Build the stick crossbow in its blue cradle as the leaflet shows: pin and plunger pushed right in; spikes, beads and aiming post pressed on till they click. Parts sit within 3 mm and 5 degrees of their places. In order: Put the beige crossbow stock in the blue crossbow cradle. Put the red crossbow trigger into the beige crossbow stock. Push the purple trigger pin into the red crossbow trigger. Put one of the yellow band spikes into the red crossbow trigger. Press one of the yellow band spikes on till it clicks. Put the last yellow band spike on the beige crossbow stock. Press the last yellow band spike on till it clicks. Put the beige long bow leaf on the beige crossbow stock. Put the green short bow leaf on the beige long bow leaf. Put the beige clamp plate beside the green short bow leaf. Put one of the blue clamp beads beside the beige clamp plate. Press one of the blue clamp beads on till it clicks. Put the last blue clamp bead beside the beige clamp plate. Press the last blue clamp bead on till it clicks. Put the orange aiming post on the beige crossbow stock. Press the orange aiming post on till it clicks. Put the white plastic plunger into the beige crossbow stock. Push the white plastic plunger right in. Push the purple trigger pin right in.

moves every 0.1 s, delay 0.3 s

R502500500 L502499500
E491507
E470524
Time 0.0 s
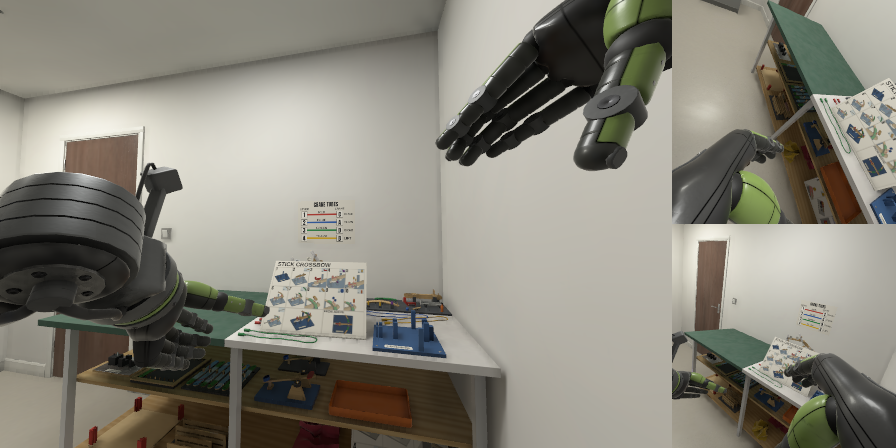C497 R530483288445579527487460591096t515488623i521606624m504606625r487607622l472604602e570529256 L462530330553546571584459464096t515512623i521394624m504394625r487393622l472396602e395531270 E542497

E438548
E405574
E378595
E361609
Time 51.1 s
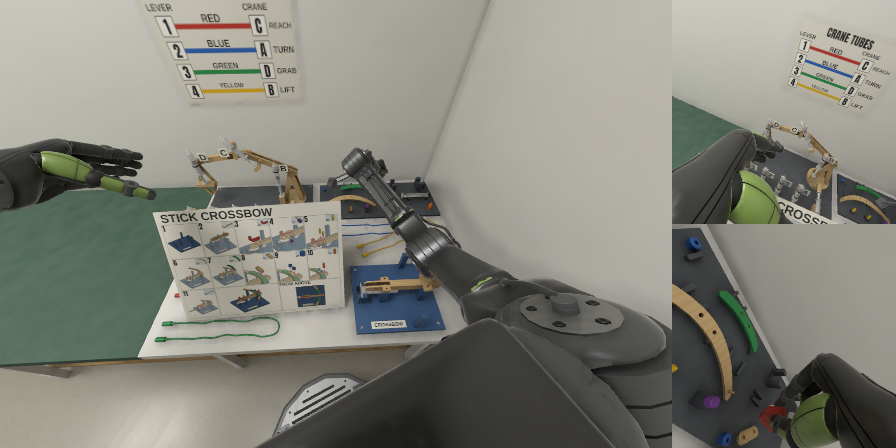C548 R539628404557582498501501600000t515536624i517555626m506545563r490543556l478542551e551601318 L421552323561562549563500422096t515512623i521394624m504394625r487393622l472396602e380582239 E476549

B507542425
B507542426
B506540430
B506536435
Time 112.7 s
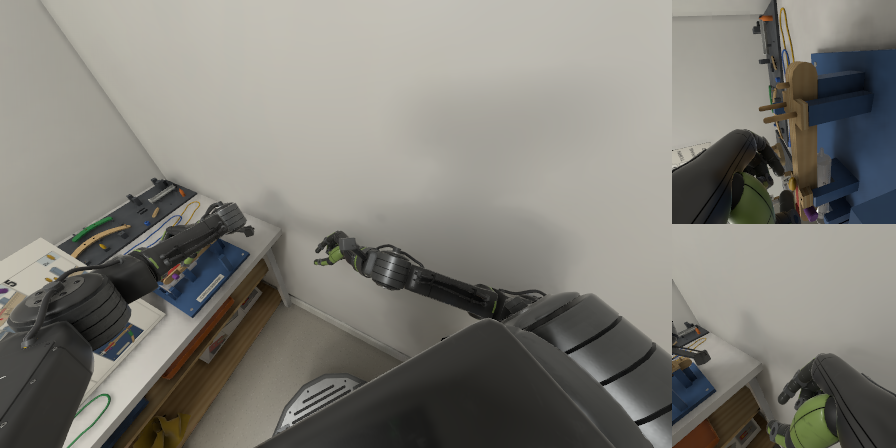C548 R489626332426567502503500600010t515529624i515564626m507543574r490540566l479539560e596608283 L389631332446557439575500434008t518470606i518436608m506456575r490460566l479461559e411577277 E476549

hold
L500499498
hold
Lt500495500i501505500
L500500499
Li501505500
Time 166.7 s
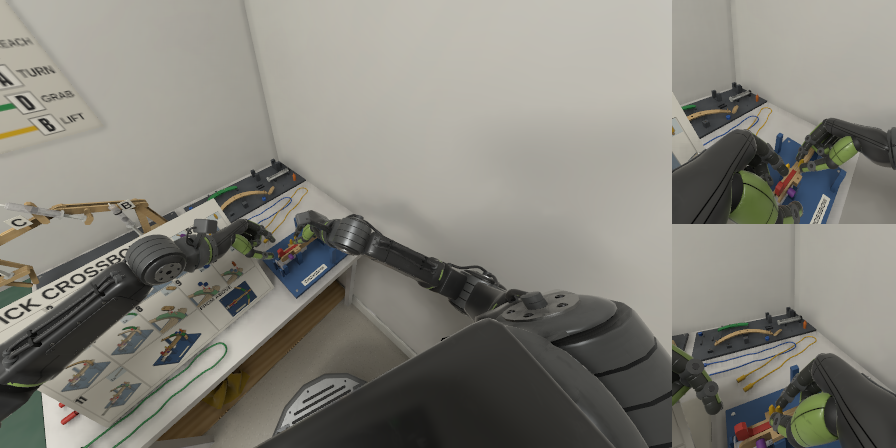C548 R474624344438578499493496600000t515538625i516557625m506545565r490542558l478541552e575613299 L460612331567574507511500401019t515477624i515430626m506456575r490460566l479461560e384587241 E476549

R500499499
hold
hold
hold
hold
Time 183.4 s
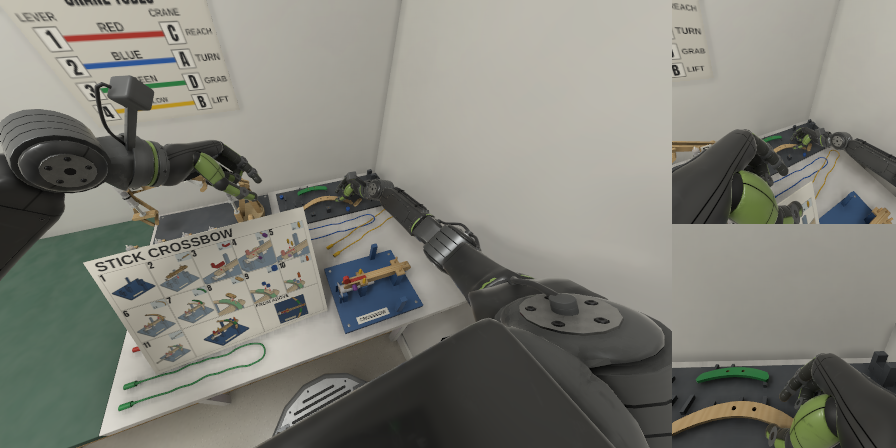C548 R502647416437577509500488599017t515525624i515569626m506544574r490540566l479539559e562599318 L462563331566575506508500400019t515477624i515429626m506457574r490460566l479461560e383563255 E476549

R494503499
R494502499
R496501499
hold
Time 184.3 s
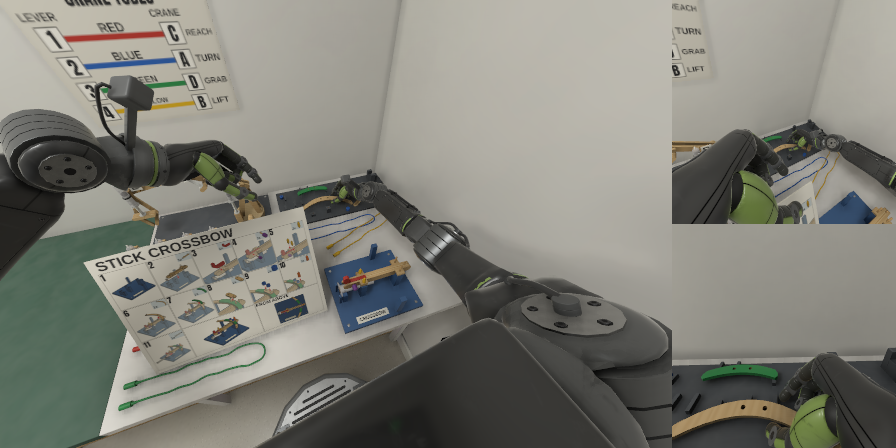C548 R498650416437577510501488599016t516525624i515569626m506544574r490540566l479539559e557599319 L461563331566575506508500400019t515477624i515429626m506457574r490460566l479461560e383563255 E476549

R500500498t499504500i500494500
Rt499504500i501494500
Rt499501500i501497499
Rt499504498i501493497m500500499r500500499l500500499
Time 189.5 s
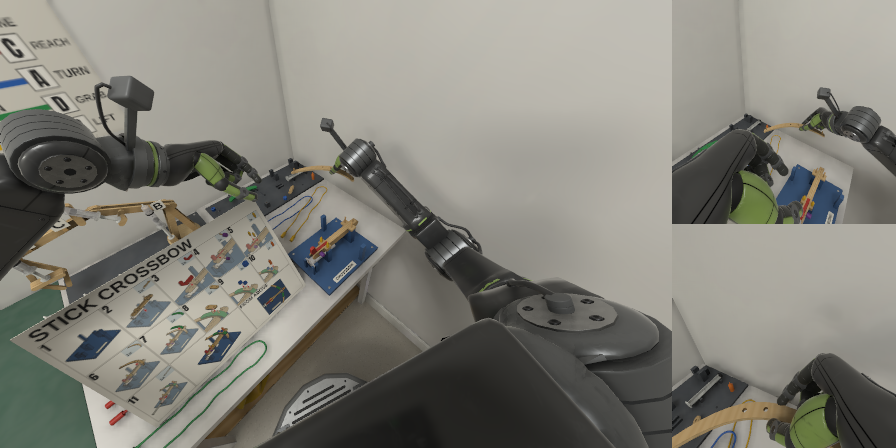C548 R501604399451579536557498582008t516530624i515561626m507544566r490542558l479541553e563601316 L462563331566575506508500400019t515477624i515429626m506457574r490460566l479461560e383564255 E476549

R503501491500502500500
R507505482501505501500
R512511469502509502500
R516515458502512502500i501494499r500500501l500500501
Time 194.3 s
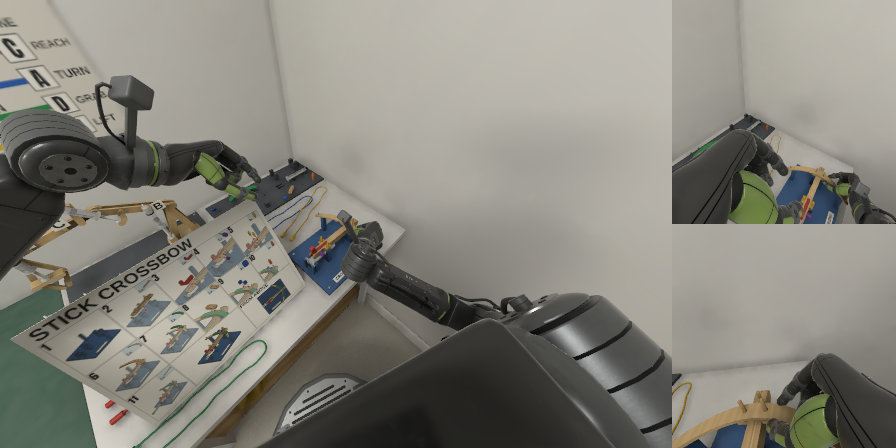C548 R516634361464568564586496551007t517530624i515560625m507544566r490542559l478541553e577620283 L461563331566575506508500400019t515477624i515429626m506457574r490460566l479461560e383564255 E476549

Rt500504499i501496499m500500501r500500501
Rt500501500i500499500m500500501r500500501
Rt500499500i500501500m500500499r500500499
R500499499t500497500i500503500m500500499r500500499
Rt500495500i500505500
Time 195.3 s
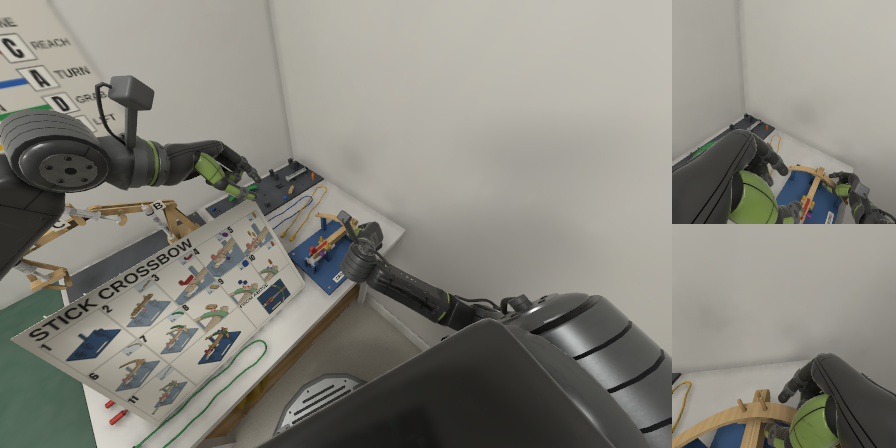C548 R516634361464568564586496551016t516525624i515567626m507544567r490542560l478540554e577620283 L461563331566575506508500400019t515477624i515429626m506457574r490460566l479461560e383564255 E476549

Rl500500504
Rm500500502r500499501l500500504
R499499499m500501502r500499501l500500502
R500498498l500500499
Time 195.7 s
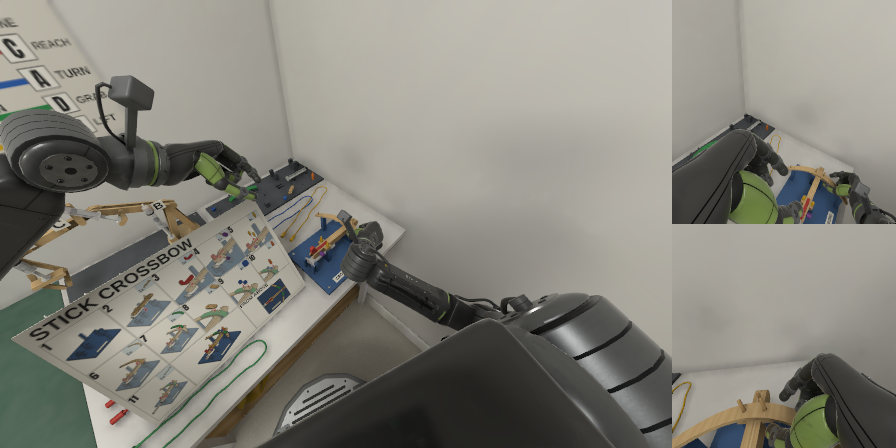C548 R516633361464568564586496551016t515525624i515569626m506542572r490542563l479539558e577620283 L461563331566575506508500400019t515477624i515429626m506457574r490460566l479461560e383564255 E476549

R501497497r500499501
R502494496m500501501r500499501
R503491494
R504486492r500499501
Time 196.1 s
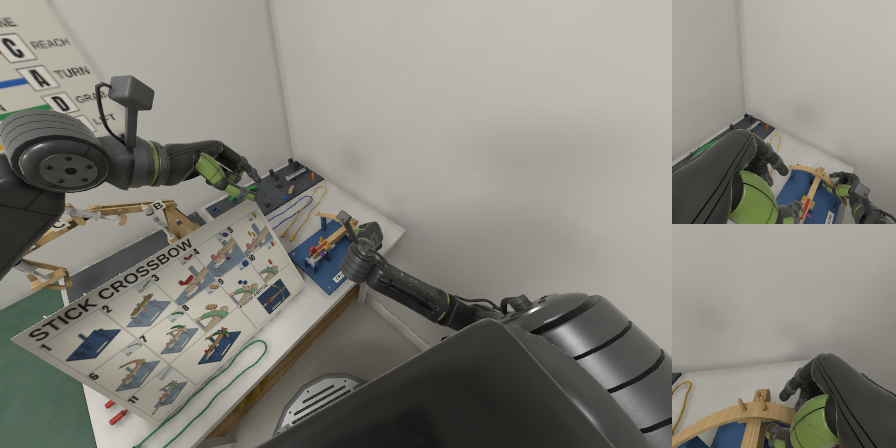C548 R516634360464568564586496551016t515525624i515569626m506543573r490542564l479539560e577620283 L461563331566575506508500400019t515477624i515429626m506457574r490460566l479461560e383564255 E476549

R505482490e505496502
R503475491500498501500e506494506
R499468495501494501500e505493511
R492461502501490501500e502492517
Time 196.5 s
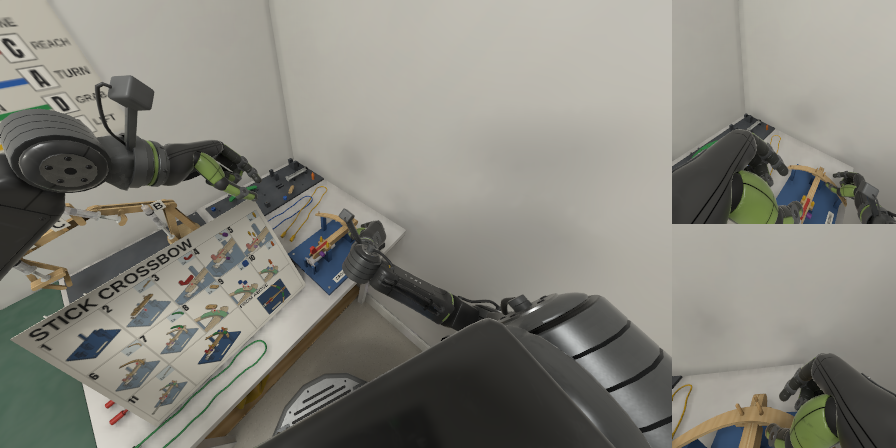C548 R518629358464568564586496551017t515525624i515569626m506544574r490540566l479539560e578620283 L461563331566575506508500400019t515477624i515429626m506457574r490460566l479461560e383564255 E476549

R486456508501487502500e499490524
R483453512501485503500e497487528
R481454513501484503500e495486529
R480454513502484502500e492484529
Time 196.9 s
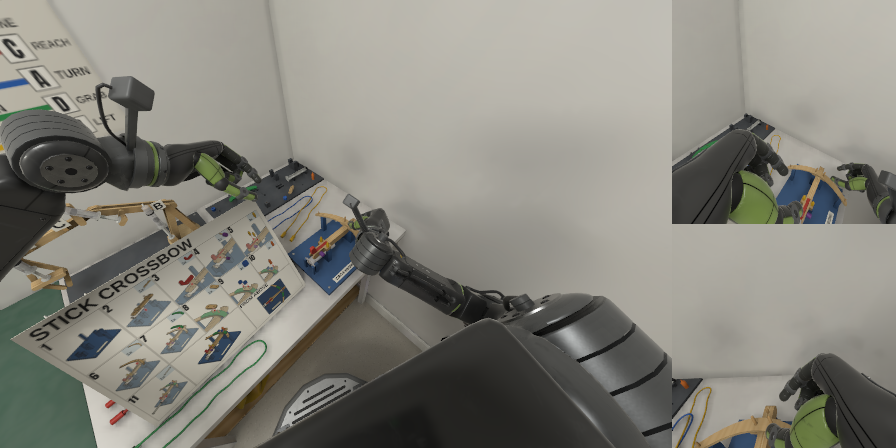C548 R515615357456566561580497560017t515525624i515569626m506544574r490540566l479539560e580617287 L461563331566575506508500400019t515477624i515429626m506457574r490460566l479461560e383564255 E476549

R480454513502484502500e491483529
R480454513501484503500e489482529
R479455514501484503500e487481529
R478457514501485503500e486480527
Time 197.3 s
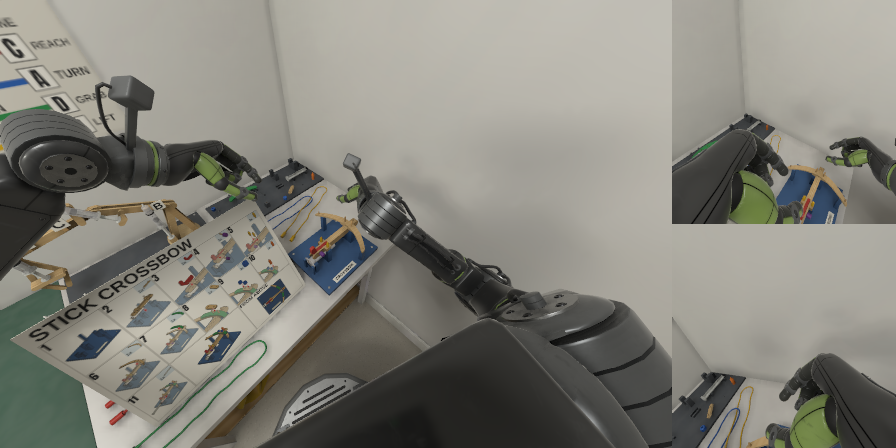C548 R506595363441564550564499577017t515525624i515569626m506544574r490540566l479539560e578611299 L461563331566575506508500400019t515477624i515429626m506457574r490460566l479461560e383564255 E476549

R479460513502486503500
R485470510502489502500
R490482506501493501500
R495491502500497501500
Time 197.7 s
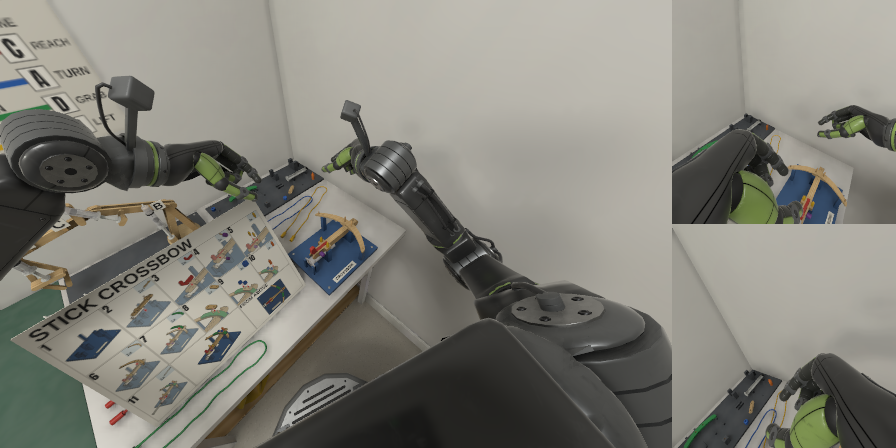C548 R496576369428560535544500590017t515525624i515569626m506544574r490540566l479539560e573602312 L461563331566575506508500400019t515477624i515429626m506457574r490460566l479461560e383564255 E476549

hold
R500498499
hold
hold
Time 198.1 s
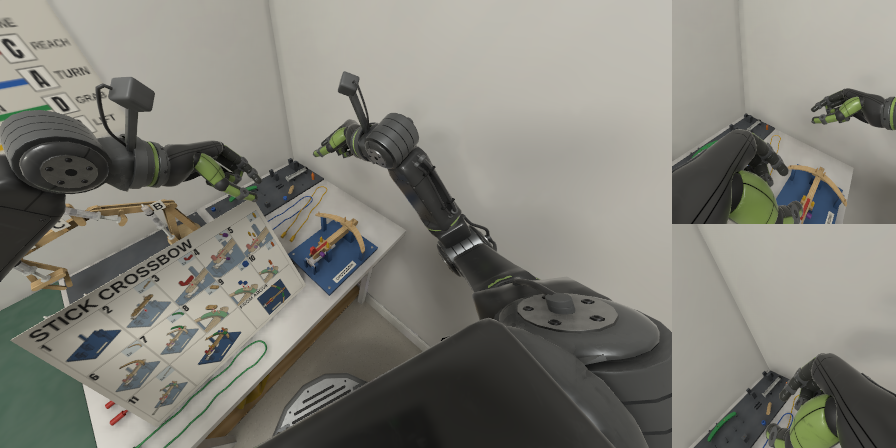C548 R492570371424559529536500593017t515525624i515569626m506544574r490540566l479539560e569598317 L462564331566575506508500400019t515477624i515429626m506457574r490460566l479461560e383564255 E476549

hold
L500499499
hold
L500499499
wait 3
B500498505
B500494514
B501490524
B501487534
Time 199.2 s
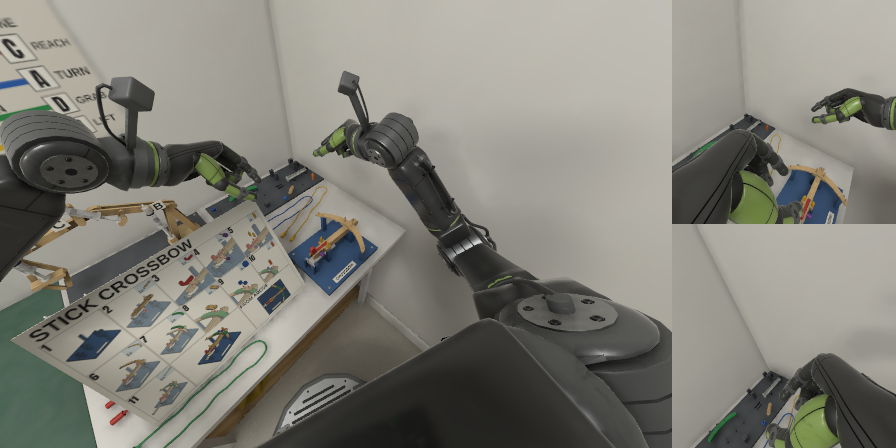C548 R492570371424559529536500593017t515525624i515569626m506544574r490540566l479539560e569598317 L461564331566575506508500400019t515477624i515429626m506457574r490460566l479461560e383564255 E476549

B501483543
B501480551
B502477558
B503474565
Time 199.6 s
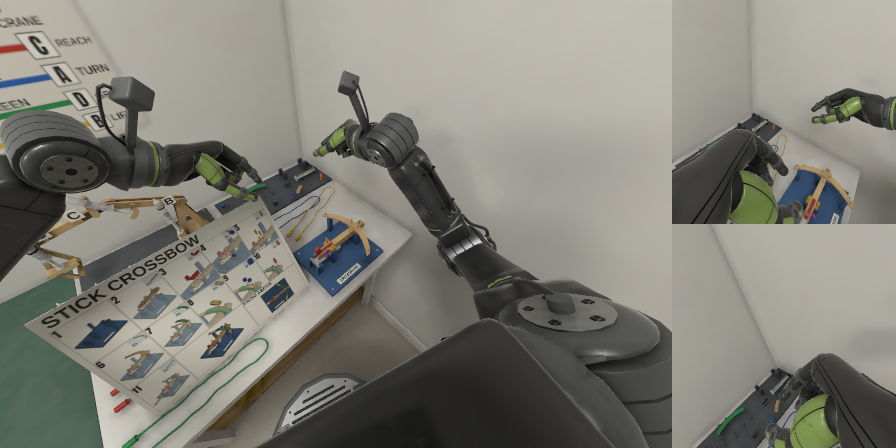C548 R492570371424559529536500593017t515525624i515569626m506544574r490540566l479539560e569598317 L461564331566574506508500400019t515477624i515429626m506457574r490460566l479461560e383564255 E476549

B503472571
B503470575
B503469578
B504468580
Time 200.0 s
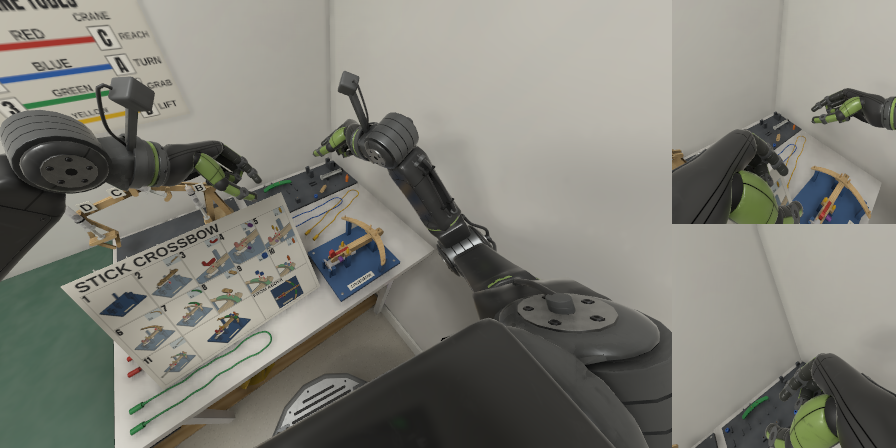C548 R492570372424559529536500593017t515525624i515569626m506544574r490540566l479539560e569598318 L461563331566574506508500400019t515477624i515429626m506457574r490460566l479461560e383564255 E476549

B504468580
B504469580
B503470578
B503471575
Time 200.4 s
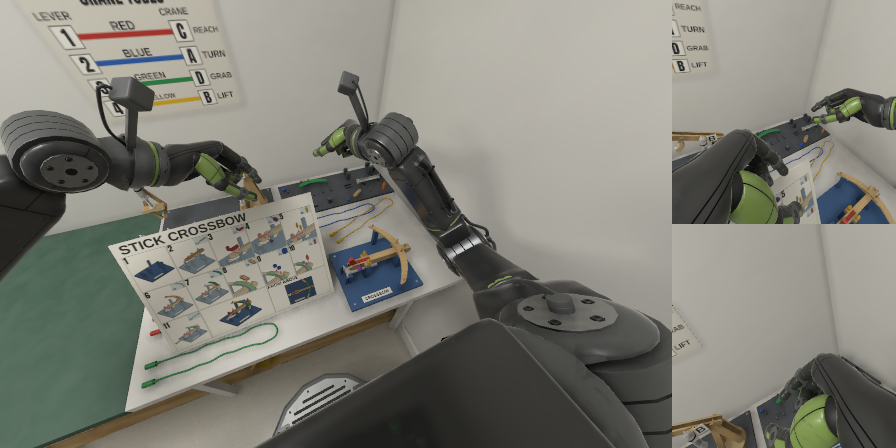C548 R492570372424559529536500593017t515525624i515569626m506544574r490540566l479539560e569598317 L461564331566575506508500400019t515477624i515429626m506457574r490460566l479461560e383564255 E476549

B503472570
B503474564
B502477557
B501480550
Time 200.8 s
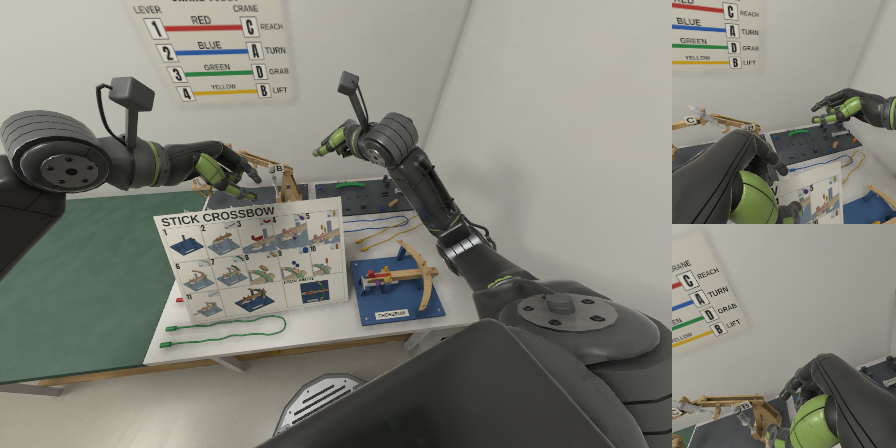C548 R492570371424559529536500593017t515525624i515569626m506544574r490540566l479539560e569598317 L461564331566575506508500400019t515477624i515429626m506457574r490460566l479461560e383564255 E476549

B501484542
B501487533
B501491523
B500495514
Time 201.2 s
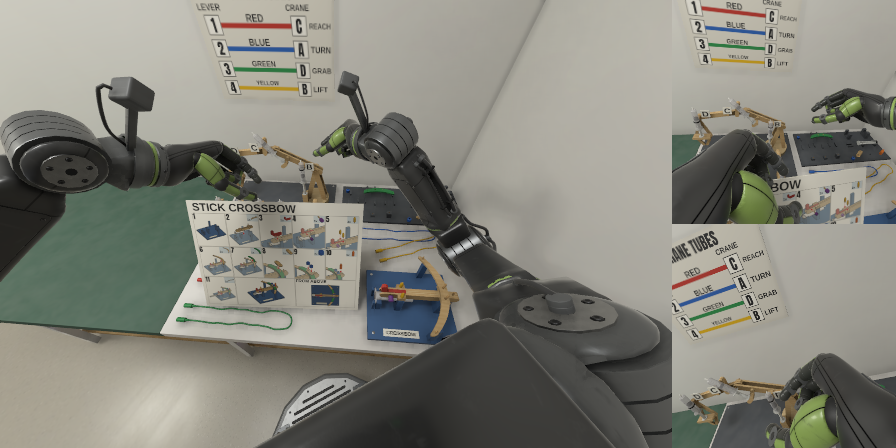C548 R492570371424559529536500593017t515525624i515569626m506544574r490540566l479539560e568598317 L461564331566575506508500400019t515477624i515429626m506457574r490460566l479461560e383564255 E476549

hold
hold
hold
L500499499
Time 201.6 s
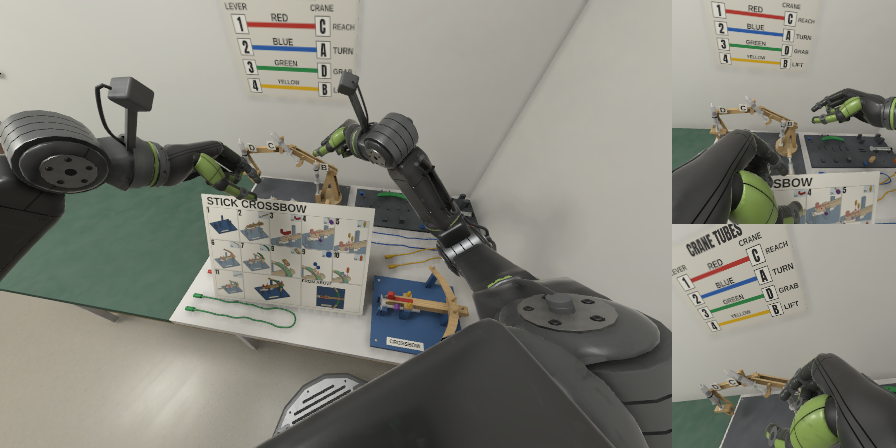C548 R492570371424559529536500593017t515525624i515569626m506544574r490540566l479539560e568598317 L461564331566575506508500400019t515477624i515429626m506457574r490460566l479461560e383564255 E476549

hold
hold
hold
hold
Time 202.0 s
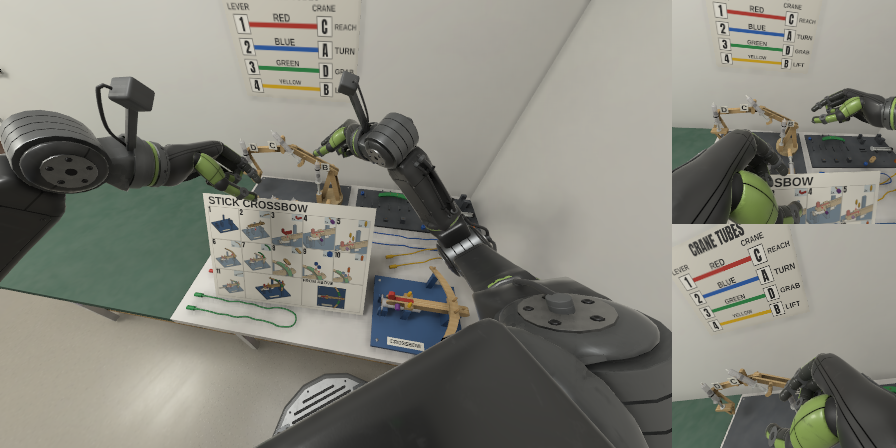C548 R492570371424559529536500593017t515525624i515569626m506544574r490540566l479539560e569598317 L461564331566575506508500400019t515477624i515429626m506457574r490460566l479461560e383564255 E476549

R496502502t500494500i500506500
R492508508500500499500
R494517515499500497500
R499525522499500497500
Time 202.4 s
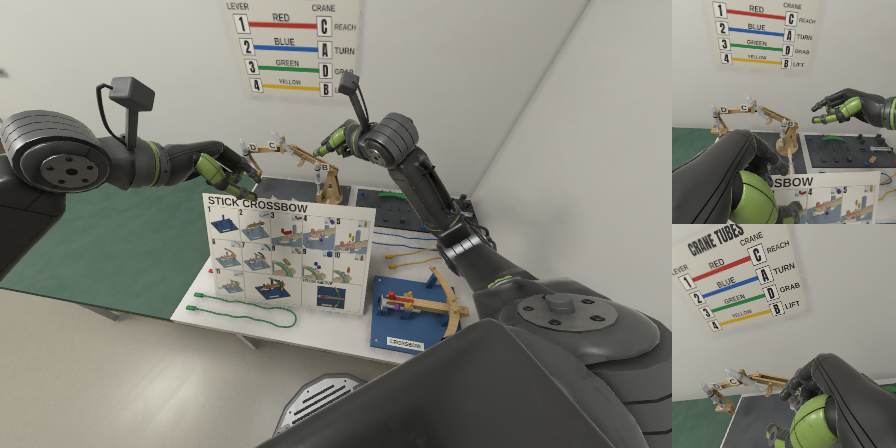C548 R492570372424559529536500593017t515525624i515569626m506544574r490540566l479539560e569598317 L461564331566575506508500400019t515477624i515429626m506457574r490460566l479461560e383564255 E476549

R509532525499501497500t500499500
R519535525499501497500
R527534524499500496500
R530534523499500496500e523500489
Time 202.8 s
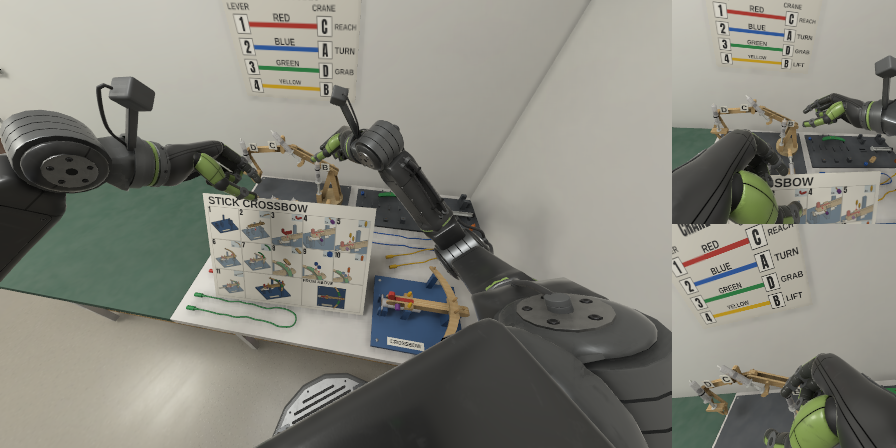C548 R491579380427562528536500593025t515519624i515575626m506544574r490540566l479539560e568599316 L461564331566575506508500400019t515477624i515429626m506457574r490460566l479461560e383564255 E476549

R531533521499501497500e522499489
R533531520499501497500
R534531520499501496500
R534531519499501496500
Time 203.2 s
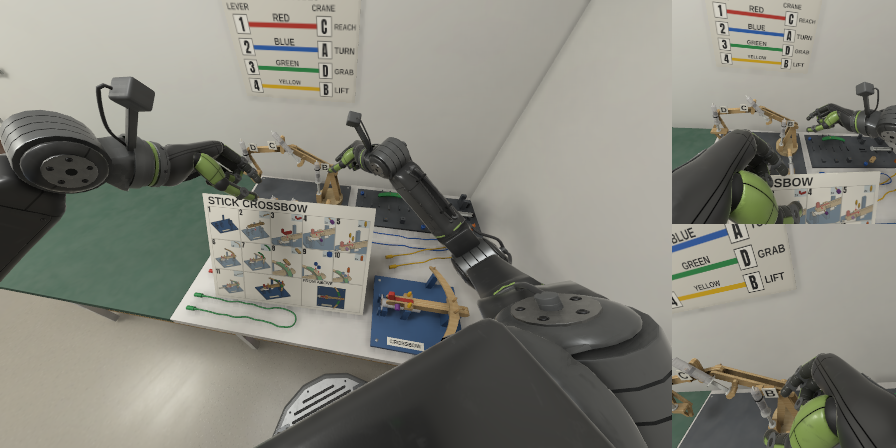C548 R502595390430566527536500593026t515519624i515575626m506544574r490540566l479539560e576601311 L461564331566575506508500400019t515477624i515429626m506457574r490460566l479461560e383564255 E476549

R535530518499501496500
R536528517498500497500
R537528517498500497500
R538528516499501496500
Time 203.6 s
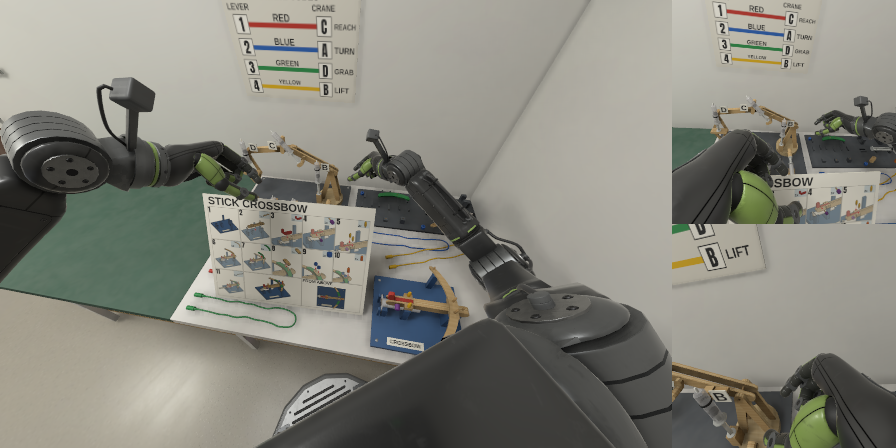C548 R517609399434570526537500593026t515519624i515575626m506544574r490540566l479539560e584601307 L461564331566575506508500400019t515477624i515429626m506457574r490460566l479461560e383564255 E476549

R539527515499501496500
R540526514499501496500
R541524514499501496500
R541524513499501496500
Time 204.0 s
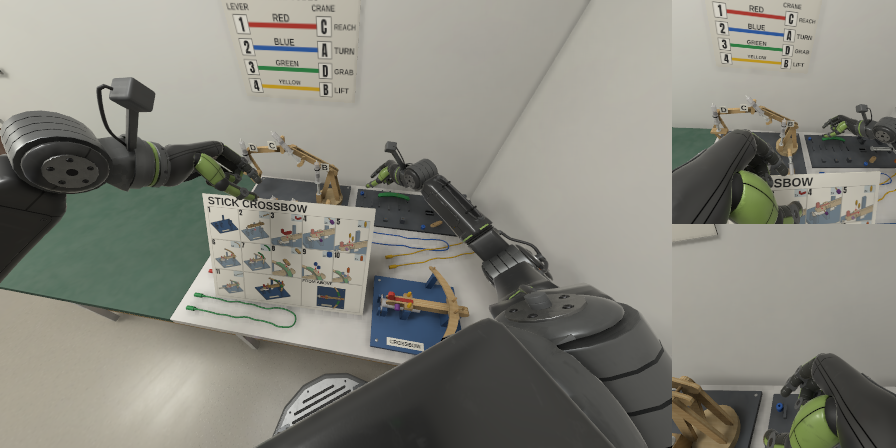C548 R534622407438574525537501593026t515519624i515575626m506544574r490540566l479539560e589598305 L461564331566575506508500400019t515477624i515429626m506457574r490460566l479461560e383564255 E476549

R542522511499501496500
R543521509499500496500
R543518507499500496500
R541514504499501497500
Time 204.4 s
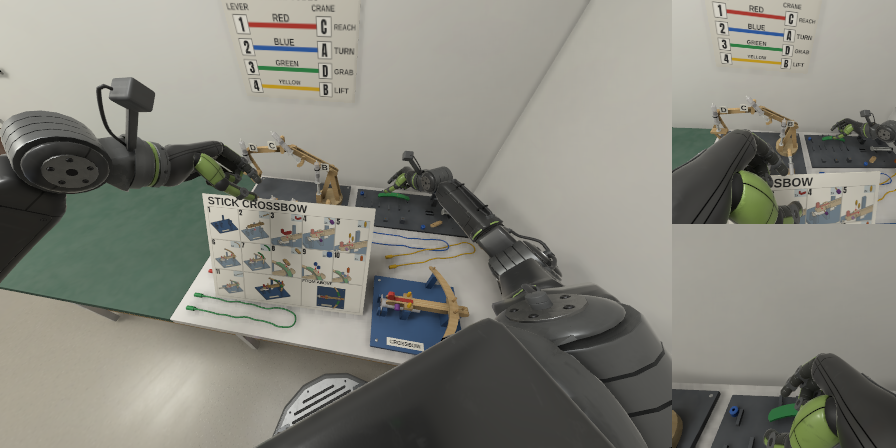C548 R552634413442578523538500592026t515519624i515575626m506544574r490540566l479539560e592596305 L461564331566575506508500400019t515477624i515429626m506457574r490460566l479461560e383564255 E476549

R532509501499501497500
R521504500
R510500499
hold
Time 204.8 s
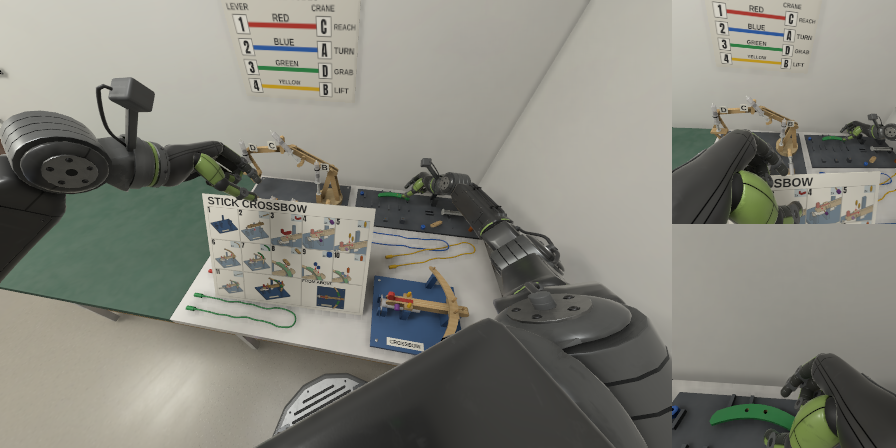C548 R571642416446581522539500592026t515519624i515575626m506544574r490540566l479539560e592593307 L461564331566575506508500400019t515477624i515429626m506457574r490460566l479461560e383564255 E476549

hold
hold
hold
hold
R498498498
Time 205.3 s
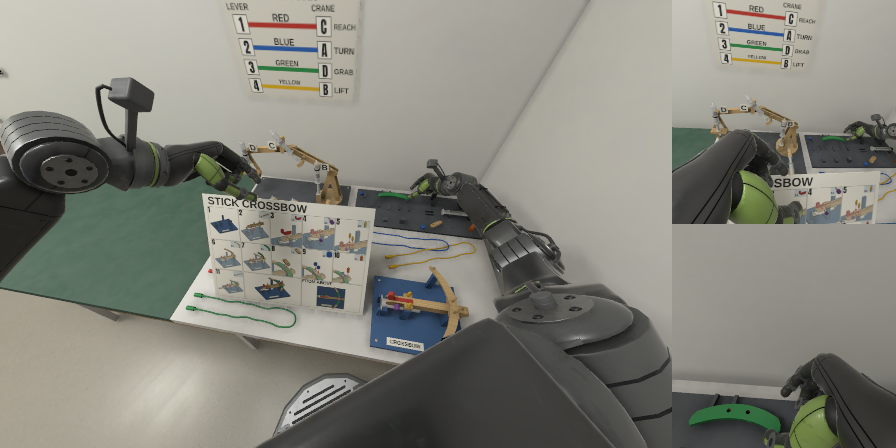C548 R575643416447582522539500592026t515519624i515575626m506544574r490540566l479539560e592593307 L461564331566575506508500400019t515477624i515429626m506457574r490460566l479461560e383564255 E476549

hold
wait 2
R496501500t500505500i500494500
R492505502
R490507503499499500500t500502500i500497500
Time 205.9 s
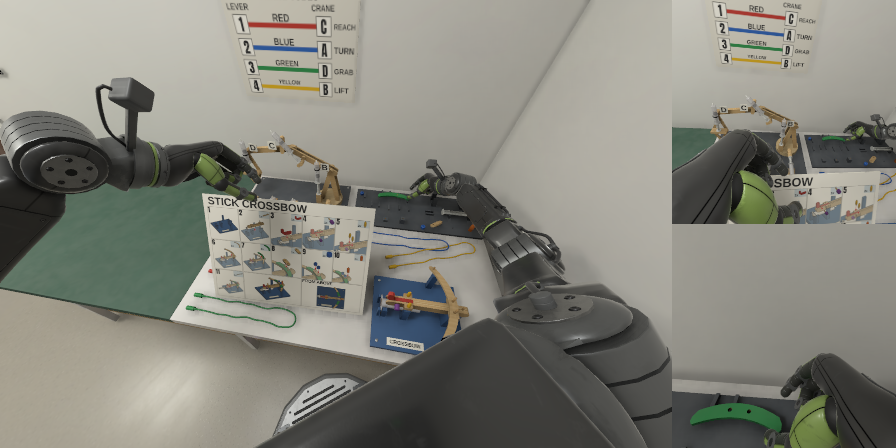C548 R574643416447582522539500592026t515519624i515575626m506544574r490540566l479539560e592593307 L461564331566575506508500400019t515477624i515429626m506457574r490460566l479461560e383564255 E476549

R490506503t501507499i501492498m500500499r500500499l500500499
R491505502t500501500i500499500m499500500r500501500l501500500
R492505501r500500501
R493504501m500500501r500500501
